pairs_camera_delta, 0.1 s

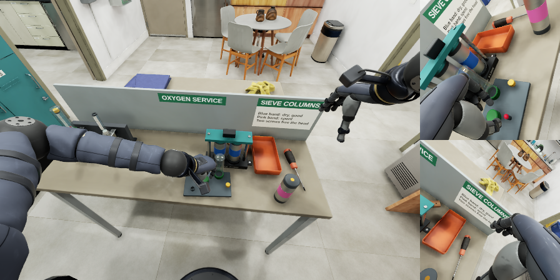R 325 -50 466, 0 67 74, 8 -74 67, 96, tips 15 -12 123, 21 106 124, 4 106 125, -13 107 122, -28 104 102. L -11 146 646, 1 67 74, -72 52 -47, 13, tips 15 -27 125, 15 -67 126, 6 -43 74, -10 -40 66, -21 -39 59. Base. Camera 1514, 0 -67 -74

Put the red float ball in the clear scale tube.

R: position x=-1 y=+0 z=+0 | L: position x=+3 y=+12 z=+12 rotation rx=+0.1 ry=-0.2 rz=+0.1 grip=+1 thumb thumb_x=+0 thumb_y=+0 thumb_z=+0 index index_x=+0 index_y=+1 index_z=+0 middle middle_x=+0 middle_y=+0 middle_z=+0 ring ring_x=+0 ring_y=+0 ring_z=+0 little little_x=+0 little_y=+0 little_z=+0 | base forward=+0 left=+0 turn_left=+0.0
